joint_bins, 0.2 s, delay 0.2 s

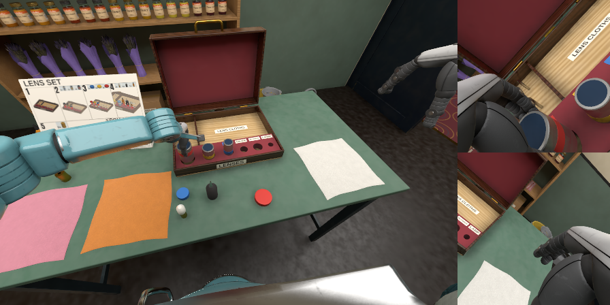R joints 12 80 29 123 -98 94 -152, 382 -420 371, 0 0 -100, 100 0 0, 96, tips 15 -12 123, 21 106 124, 4 106 125. L joints 80 24 -94 89 -140 68 -104, 567 86 109, 0 1 -100, -100 0 0, 46, tips 16 -16 124, 21 -77 125, 4 -78 125. Torso joints 373. Base. Head -8 50. Camera 124 -11 585, 64 -9 -77, -14 -99 0

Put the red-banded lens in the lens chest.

128 128 128 128 128 128 128 255 128 128 128 128 128 128 128 128 128 127 126 126 126 126 129 128 85 128 128 128 128 128 128 128 128 128 128 128 128 128 128 128
